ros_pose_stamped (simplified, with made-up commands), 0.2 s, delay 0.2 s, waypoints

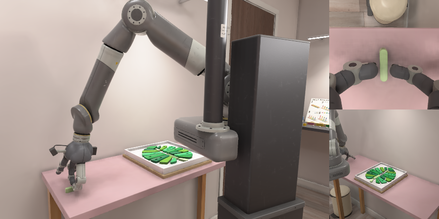R 314 507 869, 1 17 -98, 97 22 5, 17, tips 0 -22 158, 30 122 160, 0 19 160, -30 125 157. Base. Camera -535 515 1259, 91 -41 -12, -41 -91 1
pose: {position: {x: 0.3138, y: 0.5070, z: 0.8695}, orientation: {x: -0.621, y: -0.779, z: -0.072, w: 0.050}}
gripper: {position: 0.0173}
thumb: {thumb_x: 0.0000, thumb_y: -0.0216, thumb_z: 0.1578}
index: {index_x: 0.0303, index_y: 0.1218, index_z: 0.1596}
middle: {middle_x: 0.0000, middle_y: 0.0190, middle_z: 0.1599}
ring: {ring_x: -0.0303, ring_y: 0.1247, ring_z: 0.1570}
base: {forward: 0.0000, left: 0.0000, turn_left: 0.000}

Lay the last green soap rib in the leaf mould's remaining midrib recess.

pose: {position: {x: 0.3129, y: 0.5070, z: 0.8674}, orientation: {x: -0.621, y: -0.779, z: -0.073, w: 0.050}}
gripper: {position: 0.0176}
thumb: {thumb_x: 0.0000, thumb_y: -0.0217, thumb_z: 0.1579}
index: {index_x: 0.0303, index_y: 0.1261, index_z: 0.1553}
middle: {middle_x: 0.0000, middle_y: 0.0192, middle_z: 0.1600}
ring: {ring_x: -0.0303, ring_y: 0.1246, ring_z: 0.1571}
base: {forward: 0.0000, left: 0.0001, turn_left: 0.000}
